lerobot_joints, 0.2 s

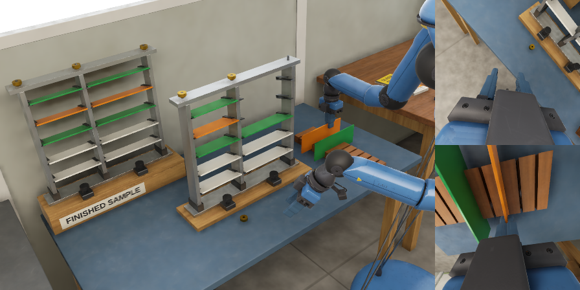R joints 36 18 73 0 -90 -97, 454 -492 92, 0 0 -100, 87 -50 0, 4. L joints 3 -24 129 0 -69 7, 413 232 204, 59 3 -81, 15 -99 7, 42. Torso joints 679. Base. Camera 117 1239 1074, 39 -76 -52, -90 -42 -7
{"right_j1.pos": 36.4, "right_j2.pos": 17.9, "right_j3.pos": 72.6, "right_j4.pos": 0.0, "right_j5.pos": -90.5, "right_j6.pos": -96.7, "right_grip.pos": 5, "left_j1.pos": 2.9, "left_j2.pos": -24.0, "left_j3.pos": 129.3, "left_j4.pos": 0.0, "left_j5.pos": -69.3, "left_j6.pos": 7.0, "left_grip.pos": 45, "t1.pos": 679.2, "forward.pos": 0.0, "left.pos": 0.0, "turn_left.pos": 0.0}

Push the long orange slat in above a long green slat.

{"right_j1.pos": 36.5, "right_j2.pos": 17.4, "right_j3.pos": 77.9, "right_j4.pos": 0.1, "right_j5.pos": -95.3, "right_j6.pos": -96.8, "right_grip.pos": 0, "left_j1.pos": 3.0, "left_j2.pos": -24.1, "left_j3.pos": 129.4, "left_j4.pos": 0.0, "left_j5.pos": -69.2, "left_j6.pos": 6.9, "left_grip.pos": 45, "t1.pos": 679.3, "forward.pos": -0.1, "left.pos": -0.1, "turn_left.pos": 0.0}
